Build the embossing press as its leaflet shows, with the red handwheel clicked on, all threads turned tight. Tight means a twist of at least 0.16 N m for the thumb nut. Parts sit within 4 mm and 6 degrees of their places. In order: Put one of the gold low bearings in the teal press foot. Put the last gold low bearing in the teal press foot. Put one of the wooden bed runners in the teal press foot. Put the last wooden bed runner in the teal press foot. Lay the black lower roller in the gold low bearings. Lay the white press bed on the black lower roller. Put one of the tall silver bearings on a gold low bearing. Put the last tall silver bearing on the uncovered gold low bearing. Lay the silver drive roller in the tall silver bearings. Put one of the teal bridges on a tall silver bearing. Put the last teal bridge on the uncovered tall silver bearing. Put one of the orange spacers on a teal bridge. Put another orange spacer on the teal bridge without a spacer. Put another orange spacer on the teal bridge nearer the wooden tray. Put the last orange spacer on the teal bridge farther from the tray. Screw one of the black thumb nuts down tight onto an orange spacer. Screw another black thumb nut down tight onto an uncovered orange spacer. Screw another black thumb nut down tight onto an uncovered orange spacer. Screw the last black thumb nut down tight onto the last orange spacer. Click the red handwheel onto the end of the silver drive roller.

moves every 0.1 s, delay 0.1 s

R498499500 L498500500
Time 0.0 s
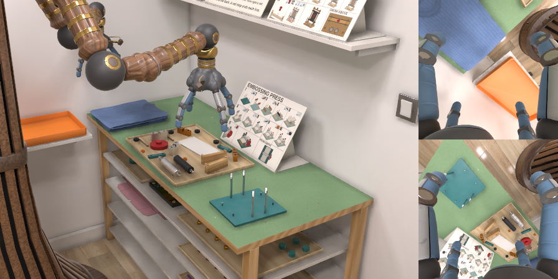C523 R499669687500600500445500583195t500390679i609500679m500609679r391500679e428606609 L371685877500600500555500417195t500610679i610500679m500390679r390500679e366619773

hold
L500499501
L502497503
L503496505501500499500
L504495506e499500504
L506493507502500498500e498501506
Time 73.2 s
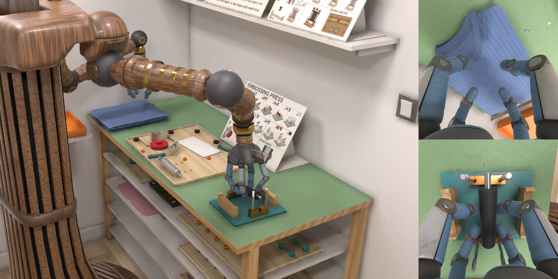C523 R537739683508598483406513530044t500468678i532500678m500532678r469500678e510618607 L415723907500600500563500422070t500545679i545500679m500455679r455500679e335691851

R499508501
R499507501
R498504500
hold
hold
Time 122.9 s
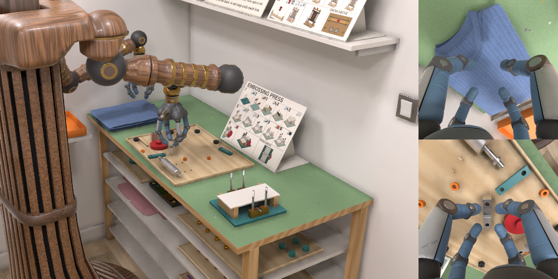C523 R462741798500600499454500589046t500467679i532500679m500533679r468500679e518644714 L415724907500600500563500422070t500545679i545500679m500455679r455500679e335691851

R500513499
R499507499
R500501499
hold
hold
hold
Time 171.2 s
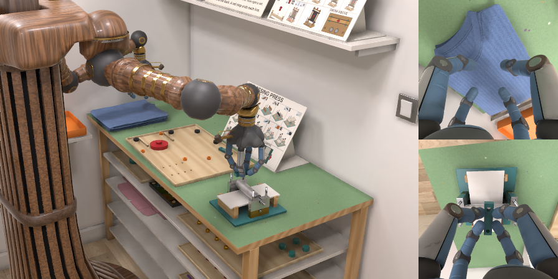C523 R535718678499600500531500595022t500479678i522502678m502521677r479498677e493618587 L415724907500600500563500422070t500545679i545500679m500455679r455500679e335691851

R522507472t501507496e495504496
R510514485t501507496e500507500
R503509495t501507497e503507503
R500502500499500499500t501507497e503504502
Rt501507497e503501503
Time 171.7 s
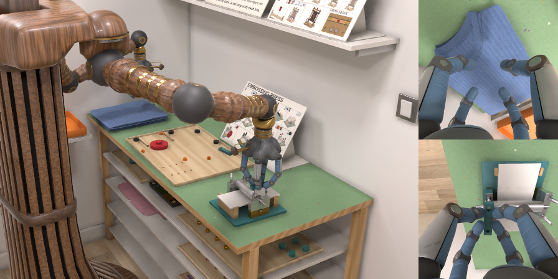C523 R546722665500600500530500596023t500479678i522502678m502521677r479498677e489620583 L415724907500600500563500422070t500545679i545500679m500455679r455500679e335691851

Rt501507496
Rt502507496
R499498499500500500500t502507496
Rt502507496
R499501500500499500500t502507496
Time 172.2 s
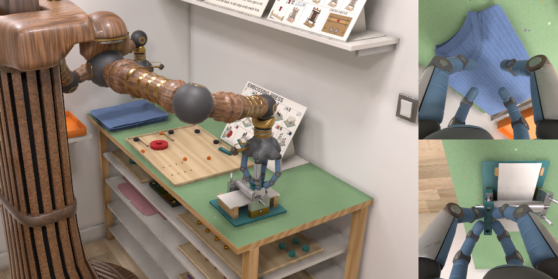C523 R546722665500600500529500596022t500479678i522502678m502521677r479498677e489620583 L415723907500600500563500422070t500545679i545500679m500455679r455500679e335691851

R498503501501496500500t502507497
R497506500501496500500t502507497
R497508500t502507497
R498506500t502508496
R499502500t502508496
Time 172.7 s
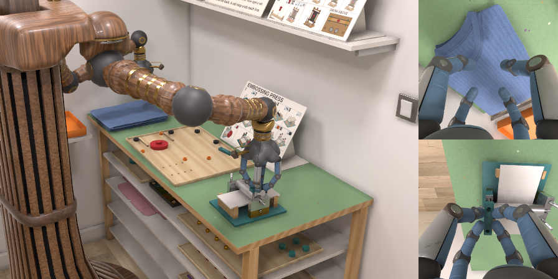C523 R546725665500600500525500597023t500479678i522502678m502521677r479498677e489622583 L415723907500600500563500422070t500545679i545500679m500455679r455500679e335691851

Rt502507496
Rt502507496
Rt502507496
Rt502507496
Rt502507497
R498499501t502507497
Rt502507497
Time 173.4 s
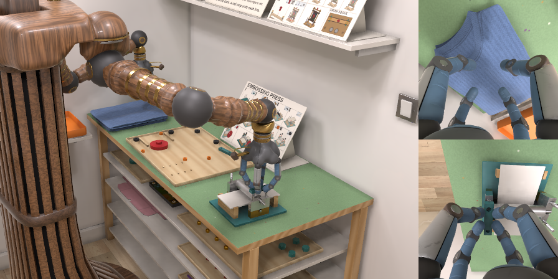C523 R546726665500600501526500597023t500479678i522502678m502521677r479498677e489622583 L415723907500600500563500422070t500545679i545500679m500455679r455500679e335691851

Rt502508496
Rt502508496
Rt502508496
Rt502507496
R499504500t502507496
R499509500t502507496
R499511500t502507496
R498510500t502507496e505504505
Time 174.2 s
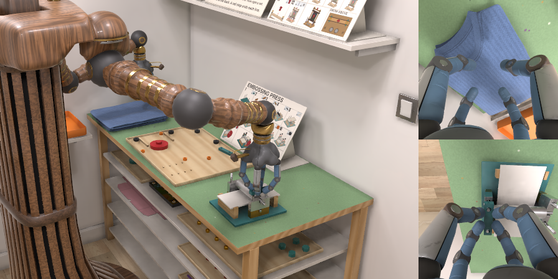C523 R546728665500600501526500597023t500479678i522502678m502521677r479498677e489624583 L415723907500600500563500422070t500545679i545500679m500455679r455500679e335691851

R498506500t502507497
Rt502507497
Rt502507496
Rt502508496i489491494
Rt502508496
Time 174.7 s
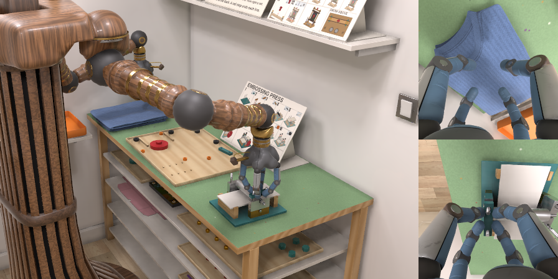C523 R546730665500600501525499597022t500478678i522502678m502520677r479498677e490625583 L415724907500600500563500422070t500545679i545500679m500455679r455500679e335691851

R497501499t502508496
R496501498t502508496
R499501500t502508496
R501501502t502507496
R499501502t502508496
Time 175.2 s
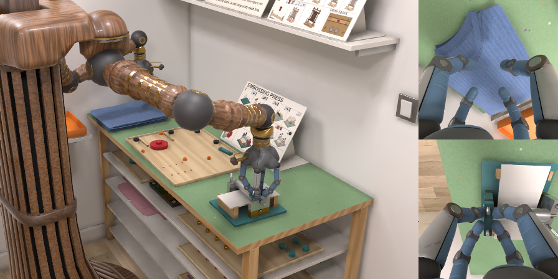C523 R546730665501600501525499597022t500479678i522502678m502520677r479498677e489625583 L415724907500600500563500422070t500545679i545500679m500455679r455500679e335691851

R495500501t502508496
R498499499t502508496
R501499498t502508496
R500498501t502508496
R498498504t502508496
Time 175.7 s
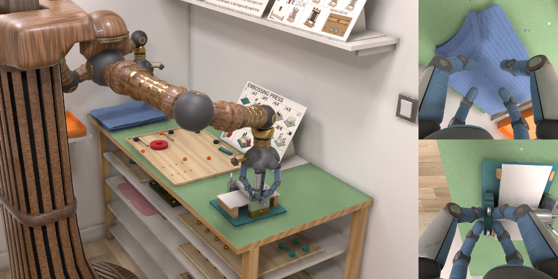C523 R546731665500600501525500597023t500479678i522502678m502521677r479498677e490625584 L415723907500600500563500422070t500545679i545500679m500455679r455500679e335691851

R497499500t502508496
R497499496t502508496
R498499498t502508496
R498499501t502507496
Rt502507496
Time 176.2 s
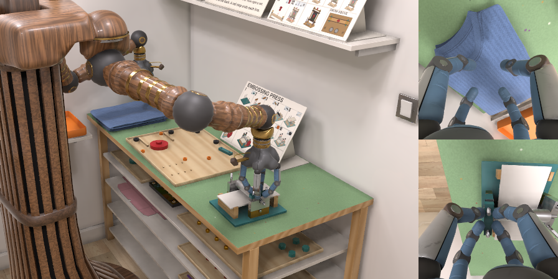C523 R546731665500600501525499597023t500479678i522502678m502521677r479498677e489625583 L415723907500600500563500422070t500545679i545500679m500455679r455500679e335691851

Rt502507496
Rt502507496
Rt502507496
R499500500t502507496
R499503500t502507496
R498505500t502507496
Rt502507497
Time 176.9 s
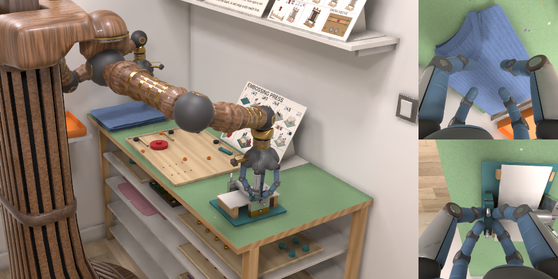C523 R546732665500600501525499597023t500478677i521502678m502521677r479498677e490626584 L415723907500600500563500422070t500545679i545500679m500455679r455500679e335691851

Rt502508497
R499502500t502508497
Rt502508496
R498502500t502508496
Rt502508496
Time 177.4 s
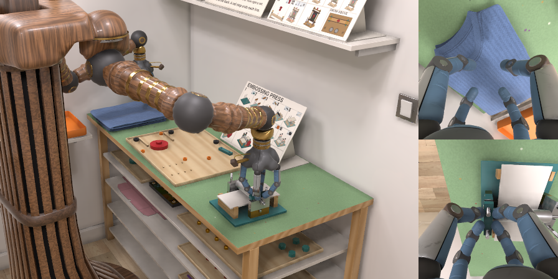C523 R546732665500600501525499597022t500478678i521502678m502520677r479498677e490626583 L415724907500600500563500422070t500545679i545500679m500455679r455500679e335691851

Rt501506497i492496496m496494498r507504497
R498501500t500502499i497498499m498498499r502502499
R498500500t500499500i501500500m500501500r499500500
R498499500t500499500
R498497500t500498500i502499500m500502500r498501500
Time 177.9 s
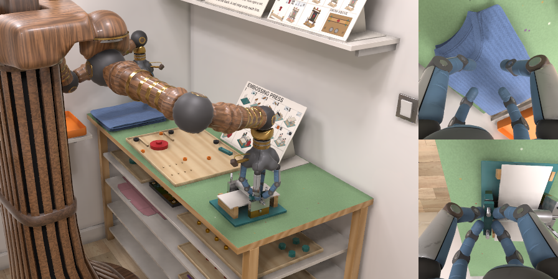C523 R546732665500600501525499597024t500477678i522503678m502521677r478496677e489626583 L415724907500600500563500422070t500545679i545500679m500455679r455500679e335691851

R498488500t500498500i503499500m499503500r497501500
R499478501t500496500i504499500m499504500r495501500e502487501
R498470506500502500500i504499500r496501500e504482502
R496468514500504500500t500497500i504499500m499504501r497502501e507482506
R493478531500509500500t500498500i503499501m499504502r498502501e518491516
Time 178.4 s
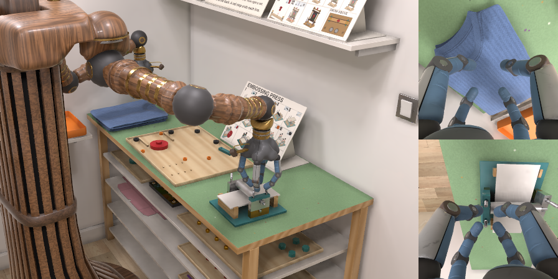C523 R545721667500600501528499596034t500472679i527502678m501525677r473498677e489621583 L415723907500600500563500422070t500545679i545500679m500455679r455500679e335691851

R490492547500514500500i502499501r498502501e529502527
R490498555500516500500e534508534
R489500556500516500500e535508537
R488501555500516500500
R488501554500516500500m500501500
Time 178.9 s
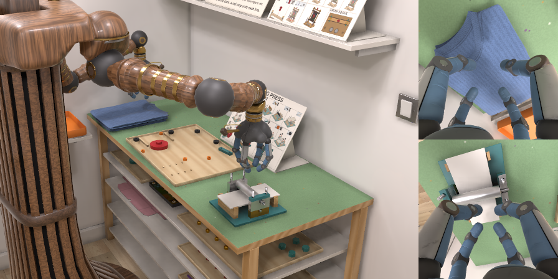C523 R540718694500600500553500585038t500471679i529501679m500529679r471500678e503620597 L415724907500600500563500422070t500545679i545500679m500455679r455500679e335691851

R488503554501516500500
R488504554501516500500e527513546
R488506554500515500500e526512550
R489506554500515500500e523513551
R489507554501516500500e519515550
